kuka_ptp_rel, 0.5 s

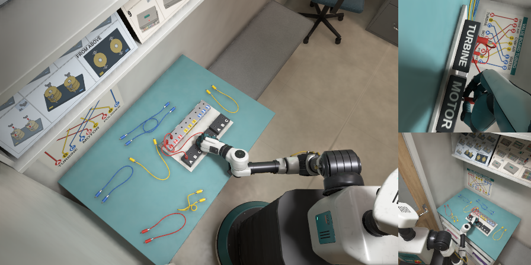R joints -14 19 103 -49 -45 6, 409 -447 45, 19 -87 -45, 98 16 10, 0, tips 12 37 106, 19 57 109, 6 45 63, -10 44 56, -22 42 51. Torso joints 398. Base. Camera 497 86 1272, -5 -41 -91, -100 0 5

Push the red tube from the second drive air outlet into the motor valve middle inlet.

PTP_REL {A1 0.66, A2 -0.28, A3 0.91, A4 1.03, A5 -0.81, A6 -1.85}
GRIP(5.0)
SET_thumb({thumb_x -3.2, thumb_y -30.9, thumb_z 18.9})
SET_index({index_x -6.6, index_y 31.5, index_z 19.2})
SET_middle({middle_x 0.0, middle_y -1.2, middle_z 7.3})
SET_ring({ring_x 0.2, ring_y -3.3, ring_z 9.8})
SET_little({little_x 0.8, little_y -2.4, little_z 7.9})
